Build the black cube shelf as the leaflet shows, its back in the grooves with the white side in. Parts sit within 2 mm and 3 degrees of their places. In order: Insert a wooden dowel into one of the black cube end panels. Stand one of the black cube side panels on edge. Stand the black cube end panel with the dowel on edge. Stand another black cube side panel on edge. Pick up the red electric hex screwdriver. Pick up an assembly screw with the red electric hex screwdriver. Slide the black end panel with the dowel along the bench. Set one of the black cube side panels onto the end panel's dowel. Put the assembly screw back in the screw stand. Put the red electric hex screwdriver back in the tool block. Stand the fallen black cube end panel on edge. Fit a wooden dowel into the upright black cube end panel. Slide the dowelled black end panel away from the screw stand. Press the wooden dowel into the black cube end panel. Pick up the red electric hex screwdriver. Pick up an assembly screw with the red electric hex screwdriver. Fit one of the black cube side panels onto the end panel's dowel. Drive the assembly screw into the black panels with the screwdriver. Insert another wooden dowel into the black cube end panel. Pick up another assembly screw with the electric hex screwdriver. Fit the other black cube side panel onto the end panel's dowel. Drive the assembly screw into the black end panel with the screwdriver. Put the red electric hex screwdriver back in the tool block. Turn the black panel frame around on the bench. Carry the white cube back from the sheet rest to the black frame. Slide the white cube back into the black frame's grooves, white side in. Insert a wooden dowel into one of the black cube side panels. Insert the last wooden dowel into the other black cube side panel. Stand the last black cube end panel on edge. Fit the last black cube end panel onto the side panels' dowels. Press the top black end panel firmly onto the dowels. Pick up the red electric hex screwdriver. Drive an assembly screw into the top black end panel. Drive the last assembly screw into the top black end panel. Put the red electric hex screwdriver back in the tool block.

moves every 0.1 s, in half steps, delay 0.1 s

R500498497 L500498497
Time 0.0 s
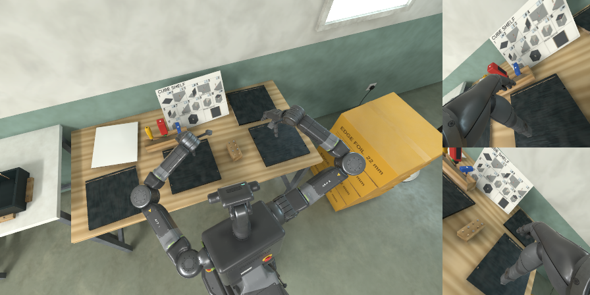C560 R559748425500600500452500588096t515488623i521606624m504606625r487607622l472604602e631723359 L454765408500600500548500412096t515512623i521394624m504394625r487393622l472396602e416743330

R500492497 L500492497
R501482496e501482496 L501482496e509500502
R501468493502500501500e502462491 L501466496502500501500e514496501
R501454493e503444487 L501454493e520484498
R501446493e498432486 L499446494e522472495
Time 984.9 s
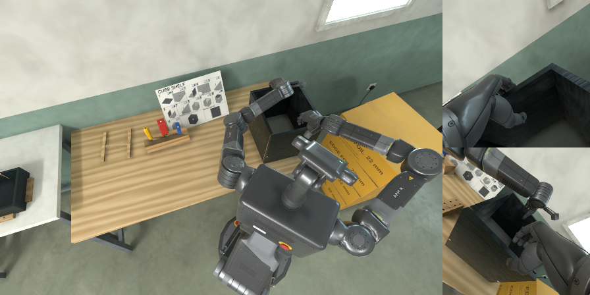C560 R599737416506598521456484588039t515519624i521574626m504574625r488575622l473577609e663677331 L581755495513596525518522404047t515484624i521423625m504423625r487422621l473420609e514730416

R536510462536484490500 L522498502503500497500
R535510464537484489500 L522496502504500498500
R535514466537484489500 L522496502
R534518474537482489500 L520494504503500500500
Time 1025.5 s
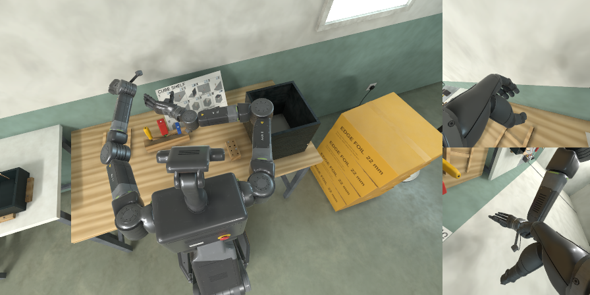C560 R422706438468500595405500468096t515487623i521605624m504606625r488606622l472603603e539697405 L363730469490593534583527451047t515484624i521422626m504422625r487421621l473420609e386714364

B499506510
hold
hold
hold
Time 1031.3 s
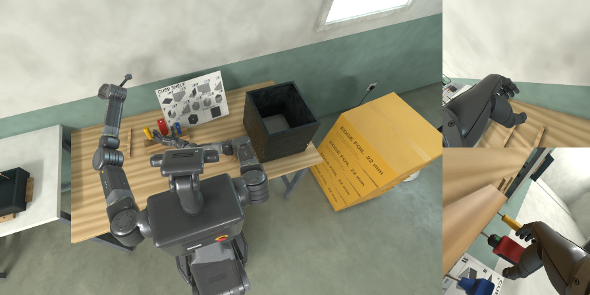C560 R412781443461500592408500461082t515499624i521595625m504595625r488596622l473593608e521747392 L355730464488593534584528454047t515484624i521422626m504422625r487421621l473420609e381714359

R481496546
R485498534
R491496527
R497498513
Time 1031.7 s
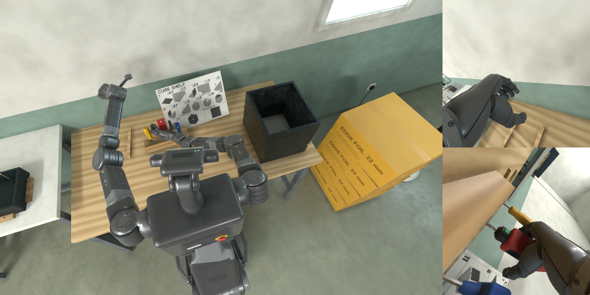C560 R407781454461500592408500461082t515499624i521595625m504595625r488596622l473593608e512744393 L355730464488593534584528454047t515484624i521422626m504422625r487421621l473420609e381714359

hold
R501496498
hold
hold
Rt500506500i500495500m500495500r500495500l499494501
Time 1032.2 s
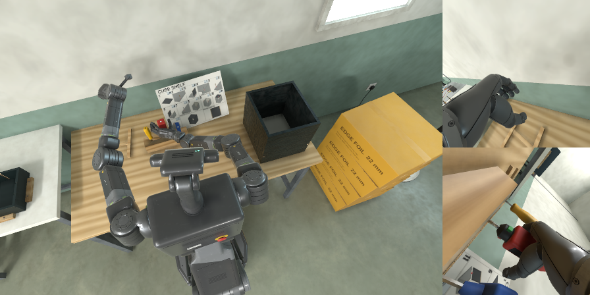C560 R406781457461500592408500461082t515499624i521595625m504595625r488596622l473593608e510743393 L355730464488593534584528454047t515484624i521422626m504422625r487421621l473420609e381714359

hold
Rt500506500i500495500m500495500r500495500l499496500
Rt500506500i500495500m500495500r500495500l499505499
Rt500506500i500495500m500495500r500495500
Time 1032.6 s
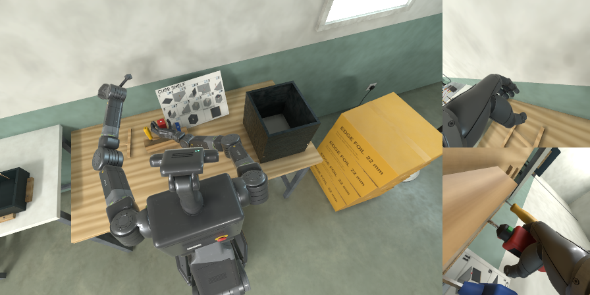C560 R406781457461500592408500461070t515505624i521590625m504589625r488590622l473584611e510743393 L355730464488593534584527454047t515484624i521422626m504422625r487421621l473420609e381714359

Rt500505500i500495500m500495500r500495500
Rt500505500i500495500m500495500r500495500l500503499
Rt500505500i500495500m500495500r500495500
Rt500504500i500495500m500495500r500495500
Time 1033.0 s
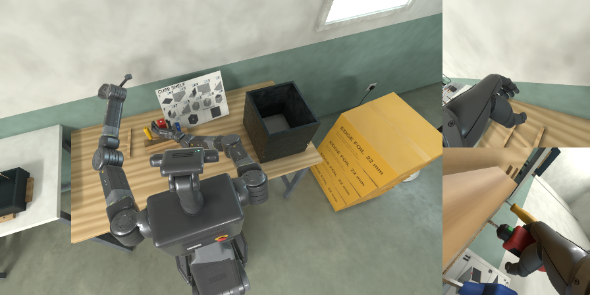C560 R406781457461500592408500461058t515511624i521584625m504584625r488584622l472589609e510743393 L355730464488593534584528454047t515484624i521422626m504422625r487421621l473420609e381714359

Rt500504500i500495500m500495500r500495500
Rt500504500i500495500m500495500r500495500
Ri500495500m500495500r500495500
Rt500503500i500495500m500495500r500495500
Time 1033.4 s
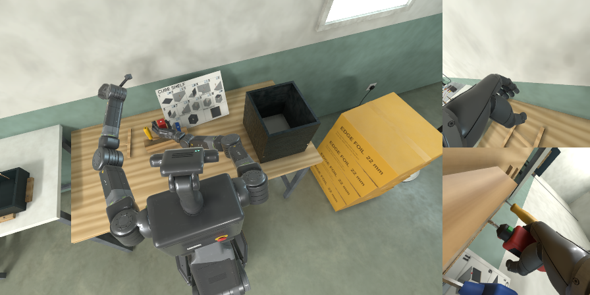C560 R406781457461500592408500461045t515517624i521577625m504576625r488577622l473589609e510743393 L355730464488593534584528454047t515484624i521422626m504422625r487421621l473420609e381714359

Rt500503500i501495500m500495500r499495500
Rt500503500i501495500m500495500r499495500
Rt500503500i500495500m500495500r500495500
Rt500503500i500495500m500495500r500495500
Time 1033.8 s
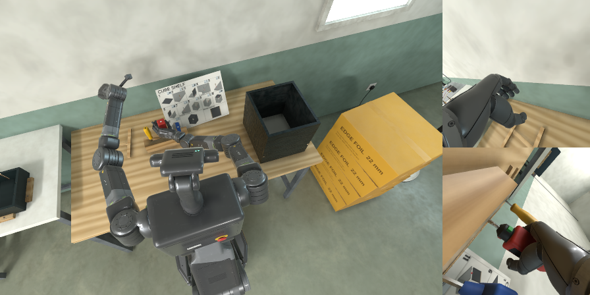C560 R406781457461500592408500461035t515520624i521570625m504570625r487571622l473589609e510743393 L355730464488593534584527454047t515484624i521422626m504422625r487421621l473420609e381714359

Rt500504500i500495500m500495500r500495500
Ri500495500m500495500r500495500
Rt500504500i500495500m500495500r500495500
Rt500504500i500495500m499495500r500495500
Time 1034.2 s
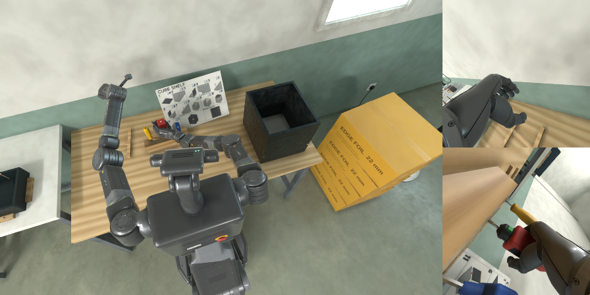C560 R406781457461500592408500461025t515524624i521564625m505563625r487564622l473589609e510743393 L355730464488593534584528454047t515484624i521422626m504422625r487421621l473420609e381714359

Rt500504500i500495500m499495500r500495500
Rt500499500i500495500m500495500r500495500
Ri499500500m500495500r500495500
Ri500501500m500495500r500495500
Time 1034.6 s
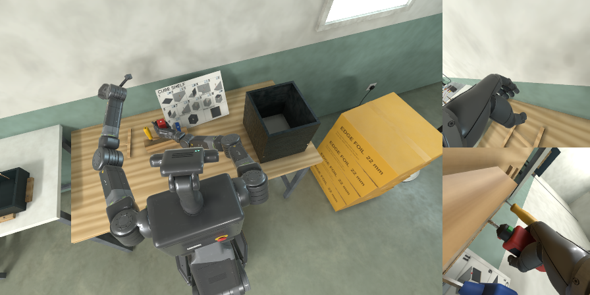C560 R406781457461500592408500461018t515526624i521560626m504557625r488558622l472589609e510743393 L355730464488593534584528454047t515484624i521422626m504422625r487421621l473420609e381714359

Rm500495500r500494500
Rt500509498i500494498m500498499
Rt502528491i499484494m501495496l500501500
Rt505541481i499476489m501491494r501493497l500499500
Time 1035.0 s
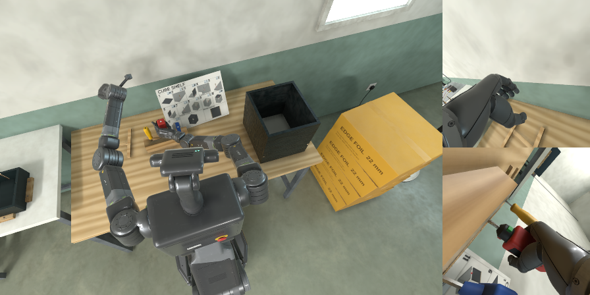C560 R406781457461500592408500461014t515526624i521560625m504552625r488553622l472589609e510743393 L355730464488593534584528454047t515484624i521422626m504422625r487421621l473420609e381714359

Rt505539479i499476488m501491494r501491496
Rt505534482m500495497r501491495l501497501
Rt505532484i501479491m500498499l501497501
Ri500480492r501494497
